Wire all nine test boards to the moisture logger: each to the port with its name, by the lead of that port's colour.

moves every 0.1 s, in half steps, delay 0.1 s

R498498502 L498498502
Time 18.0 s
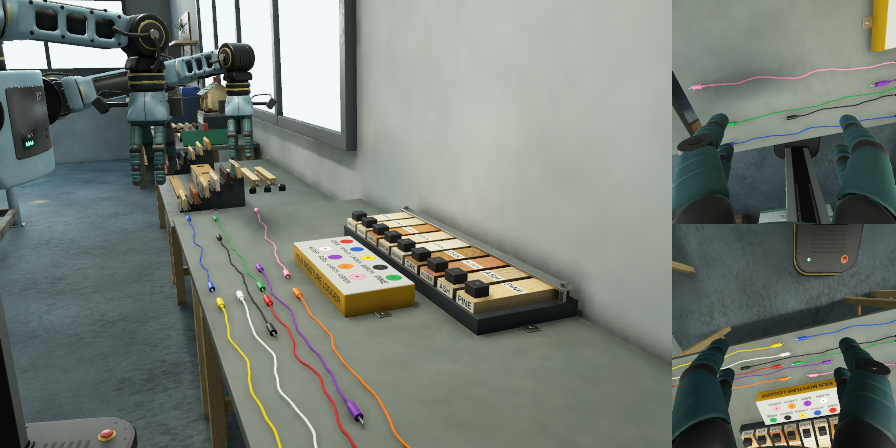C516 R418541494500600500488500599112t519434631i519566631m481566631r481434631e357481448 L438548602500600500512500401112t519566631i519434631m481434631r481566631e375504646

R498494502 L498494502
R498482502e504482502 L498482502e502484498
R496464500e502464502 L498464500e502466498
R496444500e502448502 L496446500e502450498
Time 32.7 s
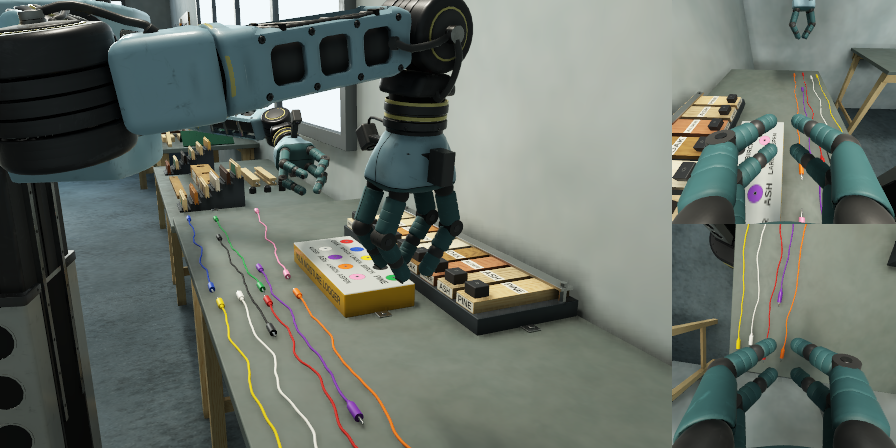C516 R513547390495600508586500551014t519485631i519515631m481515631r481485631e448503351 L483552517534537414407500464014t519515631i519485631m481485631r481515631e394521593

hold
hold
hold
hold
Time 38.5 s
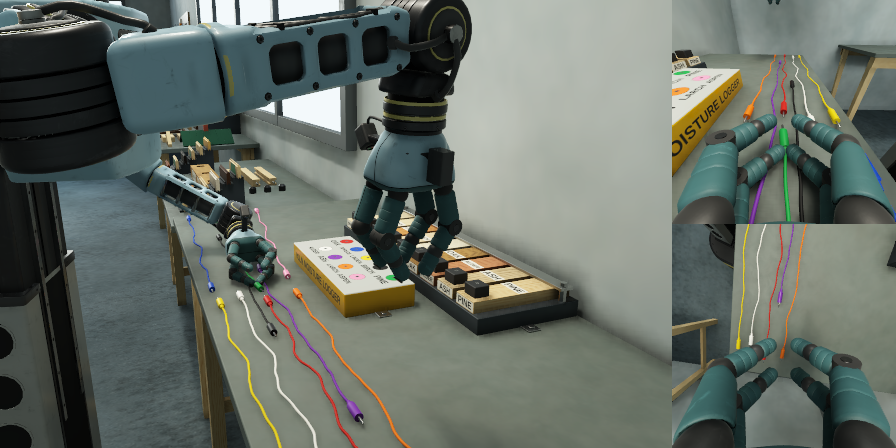C516 R513547390495600508586500551014t519485631i519515631m481515631r481485631e448503351 L456597515533526409406500465014t519515631i519485631m481494629r481510630e373542569

L498494502m500486503r500507501
L498488500m500489502r500507501
L498486500m500495501r500506501
L502492502m500502500r500501501
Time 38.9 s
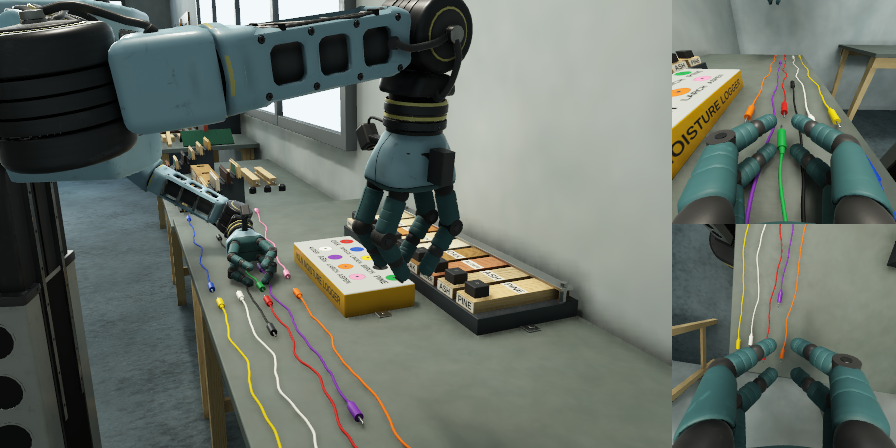C516 R513547390495600508586500551014t519485631i519515631m481515631r481485631e448503351 L456596515533526409406500465014t519515631i519485631m481482632r481516631e373542570

L506498505r500498500
L508504505m500504499
L506508503
L502510502
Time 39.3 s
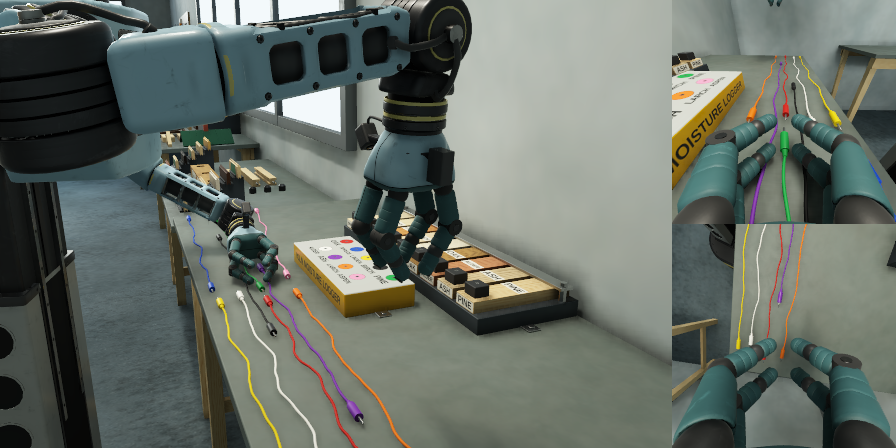C516 R513547390495600508586500551014t519485631i519515631m481515631r481485631e448503351 L457596515533526409406500465014t519515631i519485631m481483632r481516631e373542570

L500508500
L498506500
Lm500501500
hold
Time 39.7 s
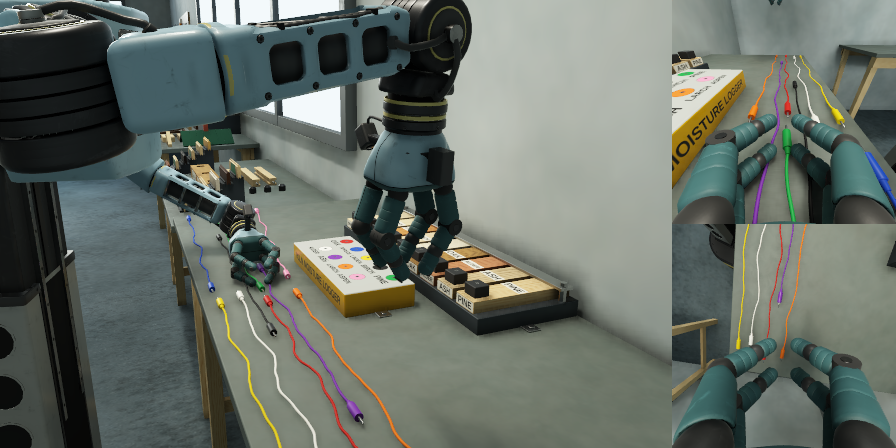C516 R513547390495600508586500551014t519485631i519515631m481515631r481485631e448503351 L457597515533526409406500465014t519515631i519485631m481484631r481516631e374543570

hold
Lm500516494r500484494
hold
hold
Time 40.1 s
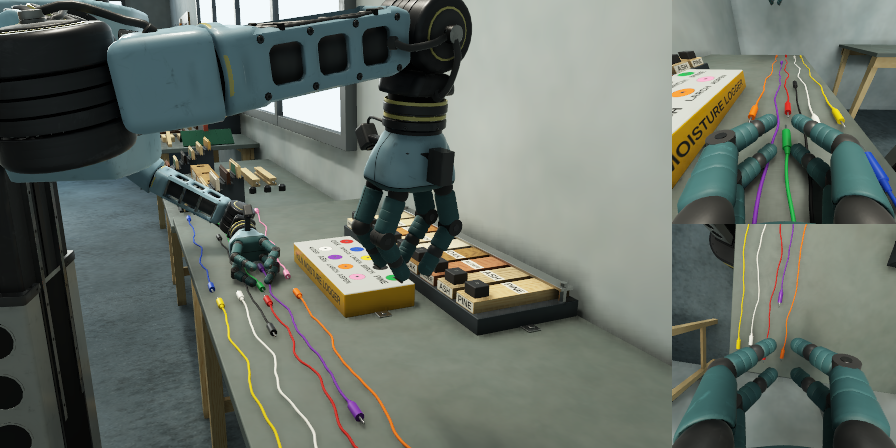C516 R513547390495600508586500551014t519485631i519515631m481515631r481485631e448503351 L457597515534526409406500465014t519515631i519485631m481485631r481514631e374543570

Lm500515494r500490496
Lm500520490r500485493
hold
Lr500486493
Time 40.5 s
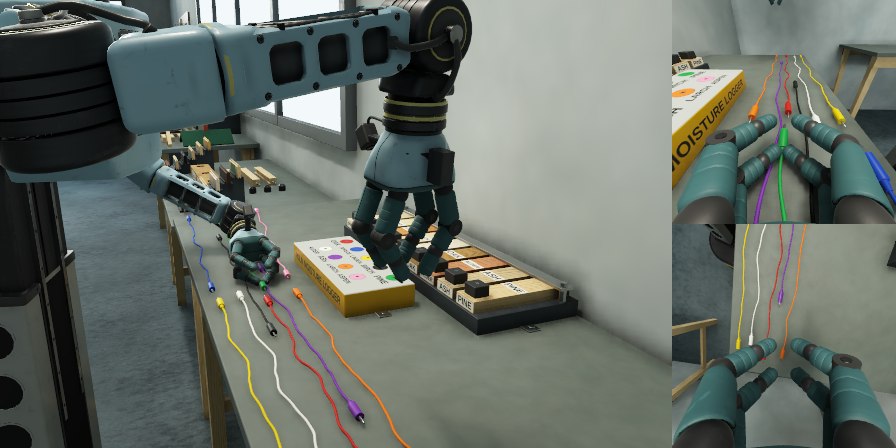C516 R513547390495600508586500551014t519485631i519515631m481515631r481485631e448503351 L458597515534526409406500465014t519515631i519485631m481490630r481506628e374543570

hold
hold
Lm500493502r500512503
Lm500492502r500514504
L496496500m500491502r500515503
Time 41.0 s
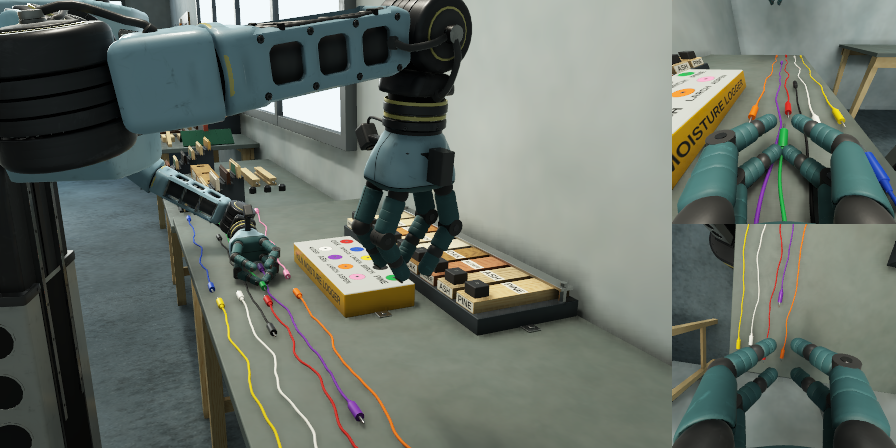C516 R513547390495600508586500551014t519485631i519515631m481515631r481485631e448503351 L457597515534526409406500465014t519515631i519485631m481490630r481506629e374543570

L498488500r500507502
L498488502m500492502r500499500
L494492501m500497501
L490498501m500502500
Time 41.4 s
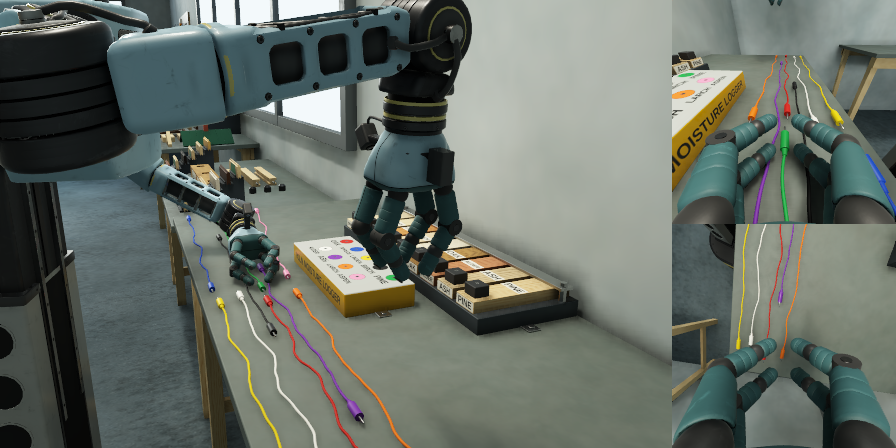C516 R513547390495600508586500551014t519485631i519515631m481515631r481485631e448503351 L457596515533526409406500465014t519515631i519485631m481482631r481518632e374542570

L488502499
L490508497
L494510497
L498510500m500501500
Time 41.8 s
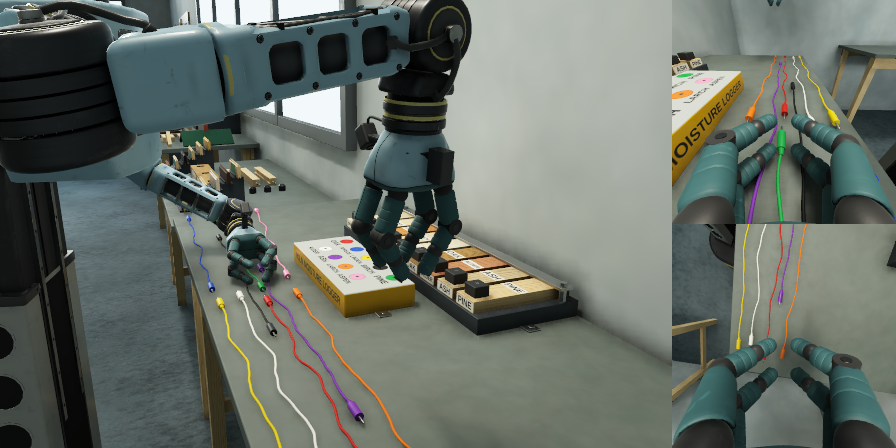C516 R513547390495600508586500551014t519485631i519515631m481515631r481485631e448503351 L456596515533526409406500465014t519515631i519485631m481484631r481516631e373541570

hold
hold
hold
Lm500516494r500484494
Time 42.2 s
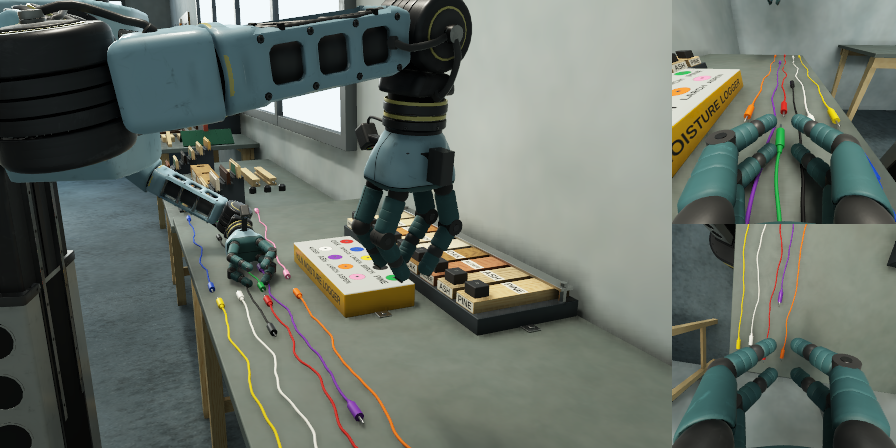C516 R513547390495600508586500551014t519485631i519515631m481515631r481485631e448503351 L456597515533526409406500465014t519515631i519485631m481484632r481516631e373542569

hold
hold
Lm500511495r500486494
Lm500517491r500480489
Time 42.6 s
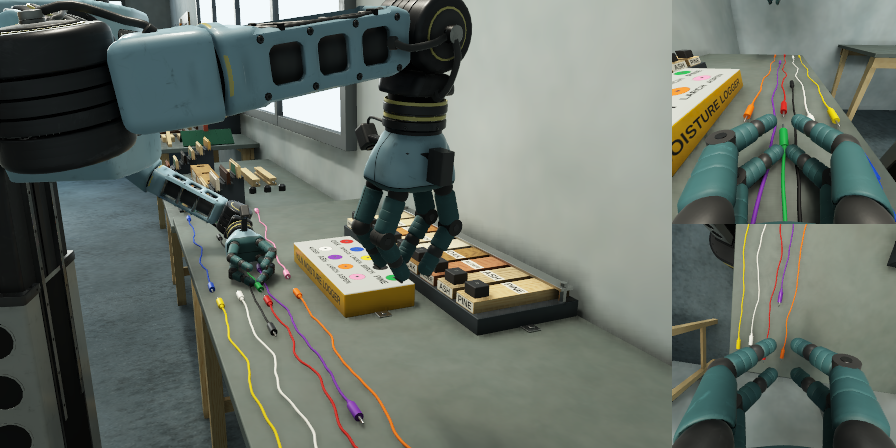C516 R513547390495600508586500551014t519485631i519515631m481515631r481485631e448503351 L456597515533526409406500465014t519515631i519485631m481492629r481509630e373542569

hold
Lr500481490
hold
hold
Lm500491503r500508502
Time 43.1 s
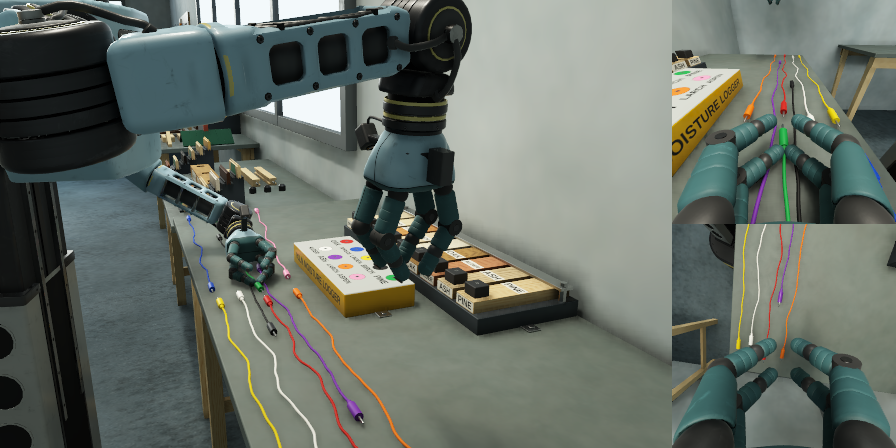C516 R513547390495600508586500551014t519485631i519515631m481515631r481485631e448503351 L456597515533526409406500465014t519515631i519485631m481493629r481508629e373542569

Lm500489503r500509502
L498494502m500488503r500510503
L498488500m500490502r500510502
L500488500m500495501r500508502
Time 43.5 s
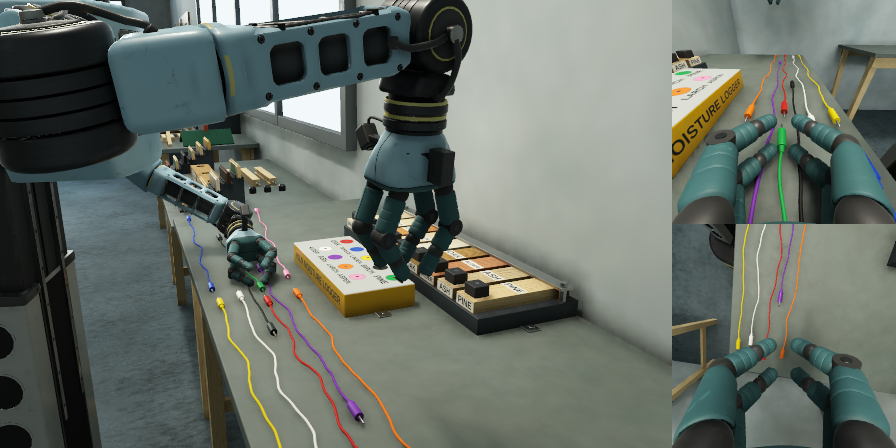C516 R513547390495600508586500551014t519485631i519515631m481515631r481485631e448503351 L456597515533526409406500465014t519515631i519485631m481483631r481515631e373542569

L504492500m500501500r500502500
L508498503m500504499r500497500
L510502503r500496499
L506508503r500496499
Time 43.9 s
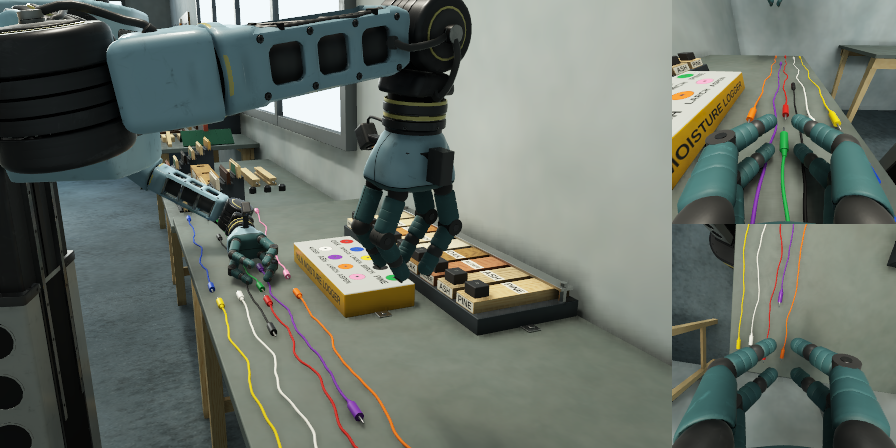C516 R513547390495600508586500551014t519485631i519515631m481515631r481485631e448503351 L457596515533526409406500465014t519515631i519485631m481483632r481518632e373541570

L502510502
L500510502m500501500
hold
Lm500501500
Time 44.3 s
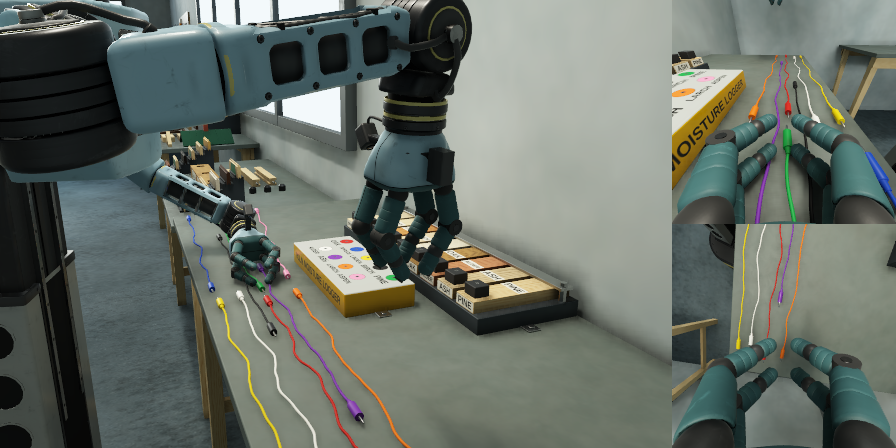C516 R513547390495600508586500551014t519485631i519515631m481515631r481485631e448503351 L458597515533526409406500465014t519515631i519485631m481484631r481515631e374543569

hold
hold
hold
hold
L496498500
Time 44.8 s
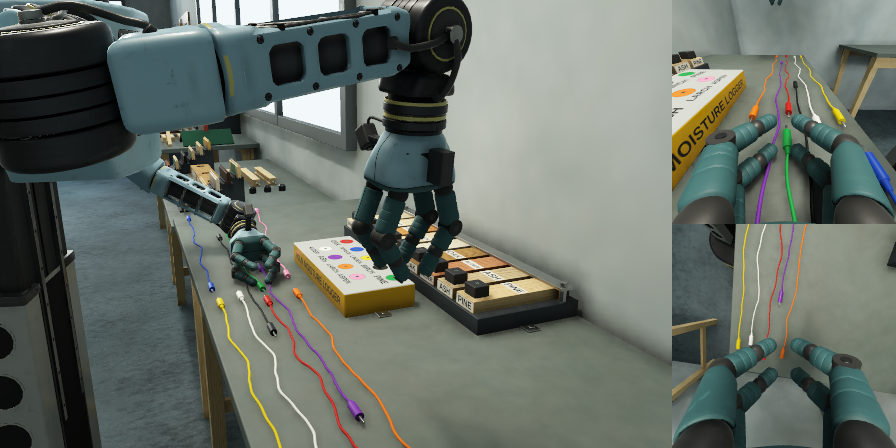C516 R513547390495600508586500551014t519485631i519515631m481515631r481485631e448503351 L458597516533526409406500465014t519515631i519485631m481485631r481515631e374543569

L496492500
L496480500
L498470502
L498462502
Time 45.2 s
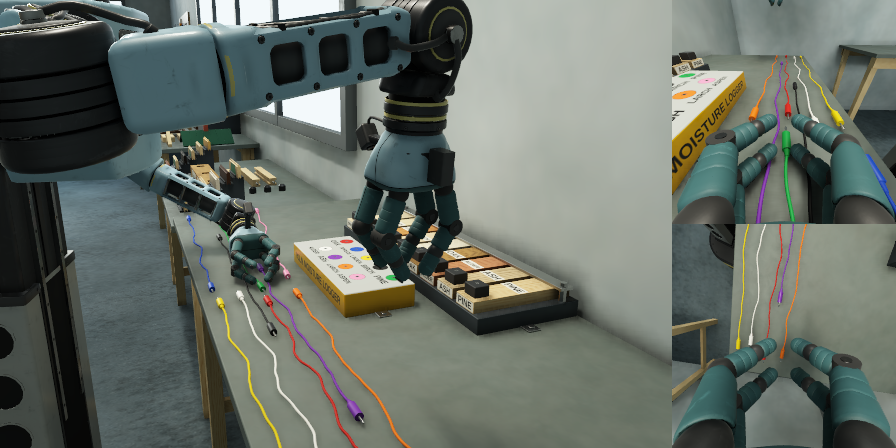C516 R513547390495600508586500551014t519485631i519515631m481515631r481485631e448503351 L457595515533526409406500465014t519515631i519485631m481485631r481515631e374542570

L498464500
L498472500
L500482500
hold
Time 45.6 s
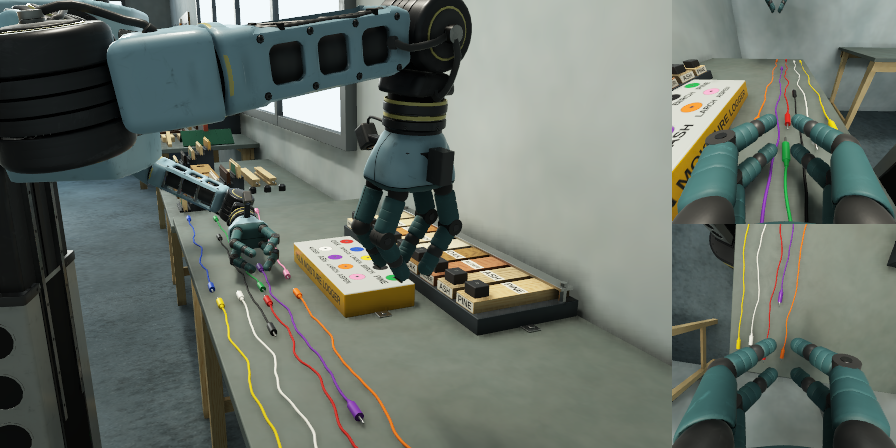C516 R513547390495600508586500551014t519485631i519515631m481515631r481485631e448503351 L457590516533526409406500465014t519515631i519485631m481485631r481515631e372539572

hold
hold
L492502497
L488506495
L489518493500498500500
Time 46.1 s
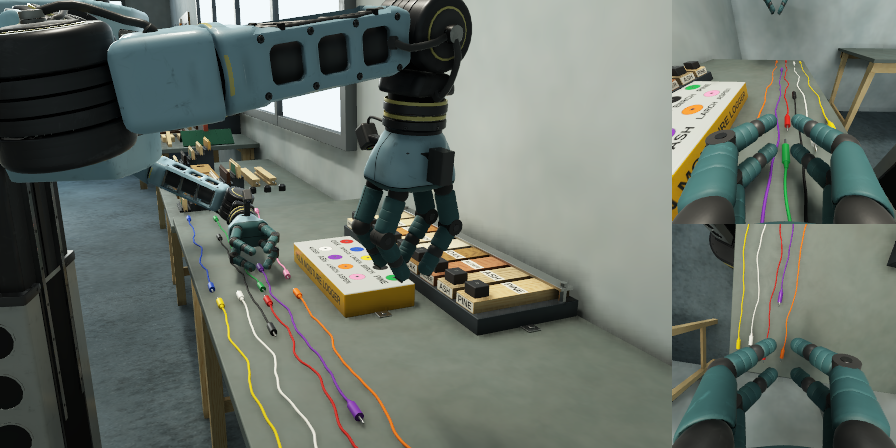C516 R513547390495600508586500551014t519485631i519515631m481515631r481485631e448503351 L457589515533526409406500465014t519515631i519485631m481485631r481515631e372539572

L490532495
L494538497
L496534500
L498526500
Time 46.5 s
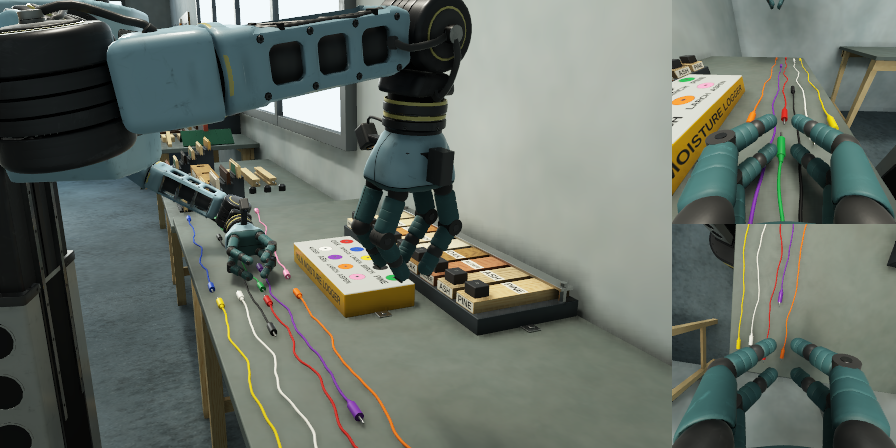C516 R513547390495600508586500551014t519485631i519515631m481515631r481485631e448503351 L456594514534526410407500465014t519515631i519485631m481485631r481515631e371541570

L498518500
hold
L498506502
hold
